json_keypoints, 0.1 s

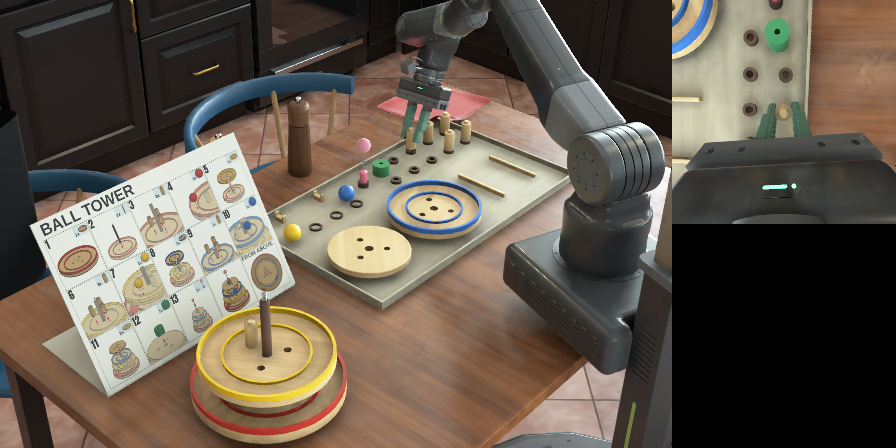R 696 10 48, -21 41 -89, 90 45 0, 21. Base. Camera -1066 1063 1152, 75 -37 -55, -44 -90 -1
{"arm": {"points": [721.1, -38.2, 155.1, 678.2, 1.4, 48.3, 714.5, 19.5, 48.1]}, "base": [0.0, 0.0, 0.000]}

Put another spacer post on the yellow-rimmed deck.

{"arm": {"points": [709.0, -27.0, 178.1, 675.5, 17.0, 71.1, 693.4, 25.9, 71.0]}}
